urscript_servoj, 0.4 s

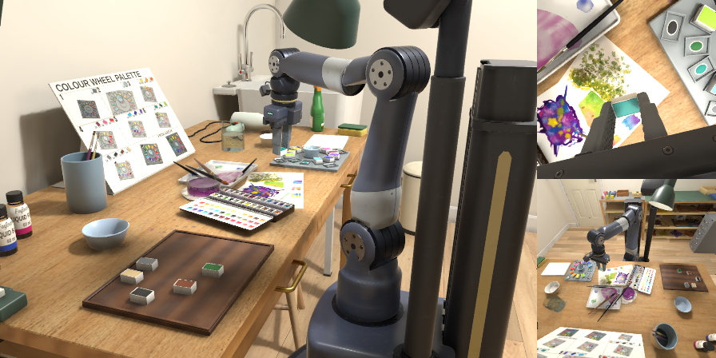R joints 32 -1 86 -2 88 -16, 335 -181 82, 8 -8 -99, -29 -95 6, 29. Torso joints 128. Base. Camera -57 970 402, 33 -89 -32, -94 -35 -1
servoj([0.5664, -0.0104, 1.4998, -0.0264, 1.5374, -0.2707])
rq_move(188)
set_torso([0.128])
set_base([0.000, 0.000, 0.0000])

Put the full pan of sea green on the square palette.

servoj([0.8435, 0.0824, 1.4523, 0.0167, 1.4715, -0.7229])
rq_move(209)
set_base([0.000, 0.000, -0.0001])
